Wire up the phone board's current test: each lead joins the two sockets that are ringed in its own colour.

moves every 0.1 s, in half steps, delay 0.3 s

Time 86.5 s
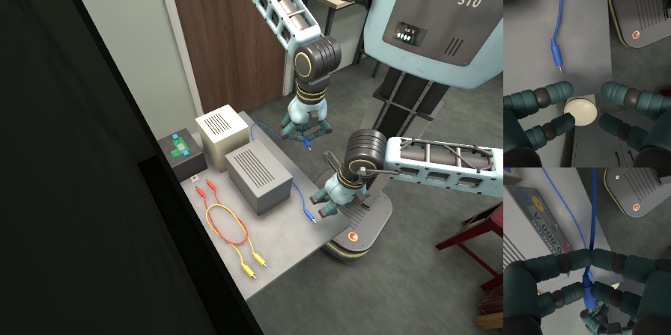C554 R530621367500600500599500511000t519498609i519509609m481511607r481490607e501538431 L549648329499600505592499540023t519519609i519480609m481480609r481520609e621578306

R451438569502522499500
R472460545 L493506504
R485478524503508501500
L502500499501500502500
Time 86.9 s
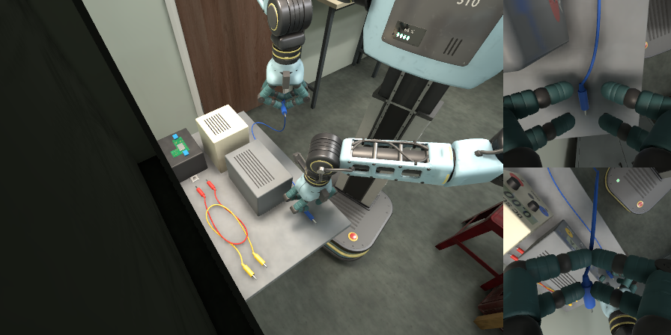C554 R518608382500600499600500494000t519498609i519509609m481511607r481490607e500539455 L535657336499600505591499542023t519519609i519480609m481480609r481520609e609584317

hold
hold
hold
hold
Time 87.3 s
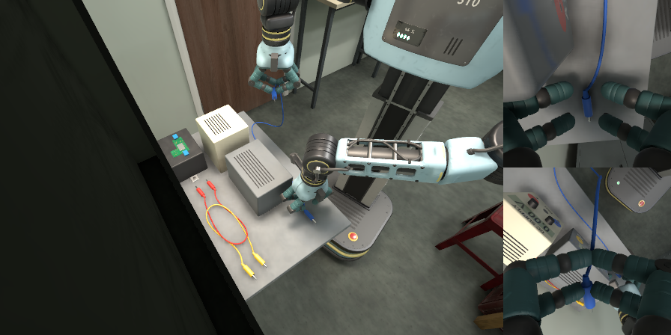C554 R514603387500600500599500488000t519498609i519509609m481511607r481490607e502541463 L534658337498600504591500542023t519519609i519480609m481480609r481520609e608584318

hold
R505498497 L504500498
L505500497
hold
hold
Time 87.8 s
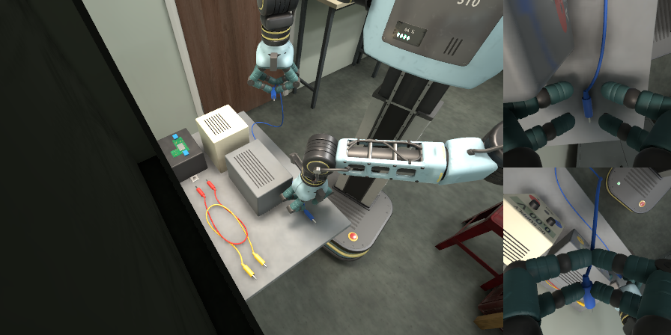C554 R514603387500600500599500488000t519498609i519509609m481511607r481490607e502541463 L534658337498600505591500542023t519519609i519480609m481480609r481520609e608584318

hold
L504510500500502500500
L504524500500504500500t500497498i500505497m500505497r500495497
L507542501500506500500t500499500i500501500m500501500r500499500
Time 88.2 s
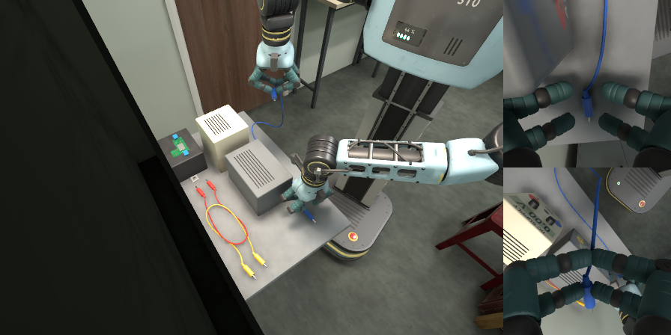C554 R514603387500600500599500488000t519498609i519509609m481511607r481490607e502541462 L534658337498600505591500542023t519519609i519480609m481480609r481520609e608584318

L507550501500506500500t500495497i500507496m500507496r500493496e492516515
L505546502500506500500t500500501i500499501m500499501r500501501
L504536500t500497499i500505498m500505498r500495498
L503526501t500501501i500498502m500498502r500502502
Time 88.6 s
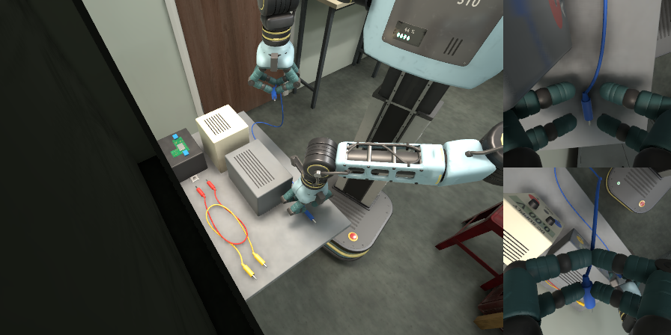C554 R514603387500600500599500488000t519498609i519510609m481511607r481490607e502541462 L534662337498600505591500541019t519518608i519483608m481483608r481517608e608586319

L503516501t500501501
L503510501
Lr500502502
Lm500497502r500503502
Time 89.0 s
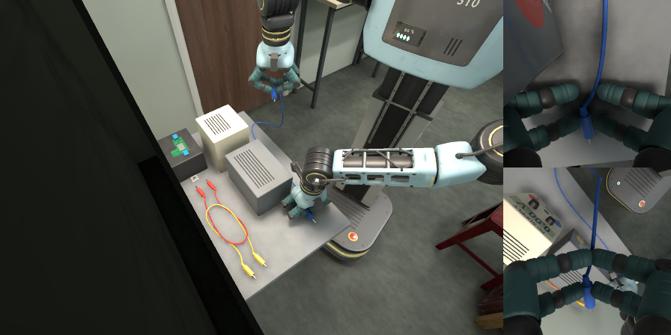C554 R514603387500600500599500488000t519498609i519510609m481511607r481490607e502541462 L535668337498600505592500539014t519516608i519485607m481485607r481515607e607588321

R502500499 Lm500497503r500503503
Lr500504503
Lm500496504
L503504501501500502500t500496501i500504501m500502503r500498503
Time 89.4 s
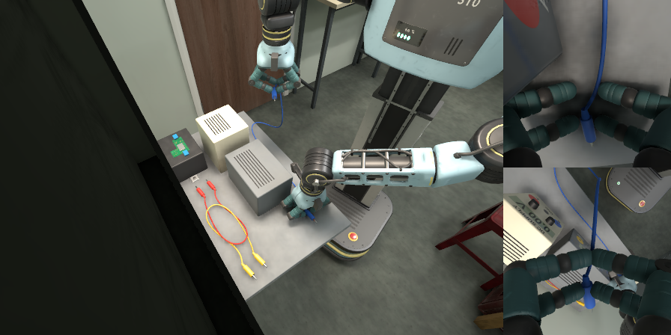C554 R514603387500600500599500488000t519498609i519510609m481511607r481490607e502541462 L535669337498600504592500538018t519517609i519483609m481485607r481515607e607588321

Lm500503502r500497502
L503506501t500495500i500505500m500503502
Lt500495500i500505500r500496501
Lt500495500i500505500m500498501r500501501
Lt500495500i500505500
